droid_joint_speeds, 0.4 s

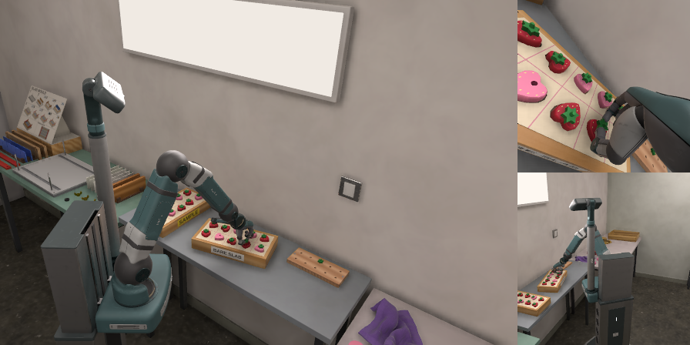R joints -44 22 122 -2 -14, 427 359 63, 12 -9 -99, 58 82 0, 6, tips 18 32 107, 18 61 108, 6 45 63. Torso joints 594. Camera 366 -966 1081, 6 89 -46, 100 -4 6

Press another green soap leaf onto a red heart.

[0.00, 0.06, 0.00, -0.06, 0.00, 1.00, 0.001, 0.008, -0.003, 0.001, -0.006, -0.003, 0.000, 0.000, -0.003, 0.000]
